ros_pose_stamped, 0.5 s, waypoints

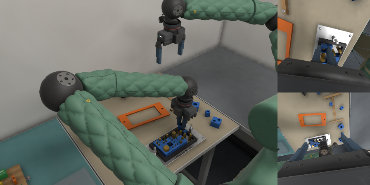R 632 -109 1143, 0 0 -100, 0 -100 0, 110. L 497 -81 865, 0 1 -100, -100 0 0, 20. Camera -22 534 1653, 64 -47 -61, -60 -80 -1
right_pose: {position: {x: 0.6324, y: -0.1092, z: 1.1426}, orientation: {x: -1.000, y: 0.000, z: 0.001, w: 0.000}}
right_gripper: {position: 0.1100}
left_pose: {position: {x: 0.4970, y: -0.0808, z: 0.8654}, orientation: {x: -0.707, y: 0.708, z: 0.001, w: 0.002}}
left_gripper: {position: 0.0197}

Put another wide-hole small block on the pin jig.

right_pose: {position: {x: 0.6325, y: -0.1085, z: 1.1427}, orientation: {x: -1.000, y: 0.000, z: 0.002, w: 0.001}}
right_gripper: {position: 0.0575}
left_pose: {position: {x: 0.4972, y: -0.0804, z: 0.8662}, orientation: {x: -0.707, y: 0.708, z: 0.002, w: 0.003}}
left_gripper: {position: 0.0347}
